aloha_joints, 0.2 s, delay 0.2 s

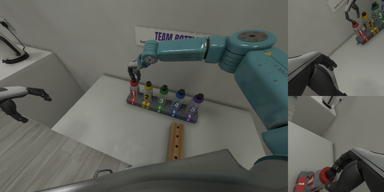R joints 99 24 -104 87 69 -48 44, 573 -38 235, 0 1 -100, 86 51 1, 37, tips 15 21 124, 21 73 126, 4 73 125. L joints 110 96 -101 125 88 -57 5, 397 373 293, 0 0 -100, -90 43 0, 85, tips 15 3 124, 21 -97 125, 4 -97 125. Torso joints 354. Base. Camera 127 -13 623, 61 -11 -78, -18 -98 0
[1.918, 1.668, -1.757, 2.178, 1.543, -0.993, 0.081, 0.88, 0.015, 0.003, 0.124, 0.021, -0.097, 0.125, 0.004, -0.097, 0.125, 1.727, 0.415, -1.808, 1.522, 1.202, -0.832, 0.769, 0.39, 0.015, 0.021, 0.124, 0.021, 0.073, 0.126, 0.004, 0.073, 0.125, 0.354, 0.000, 0.000, 0.000]

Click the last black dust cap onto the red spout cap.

[1.917, 1.660, -1.758, 2.171, 1.543, -0.993, 0.082, 0.88, 0.015, 0.003, 0.125, 0.021, -0.097, 0.125, 0.004, -0.097, 0.125, 1.681, 0.421, -1.822, 1.527, 1.149, -0.809, 0.795, 0.39, 0.015, 0.020, 0.124, 0.021, 0.073, 0.126, 0.004, 0.073, 0.125, 0.353, 0.000, 0.000, 0.000]
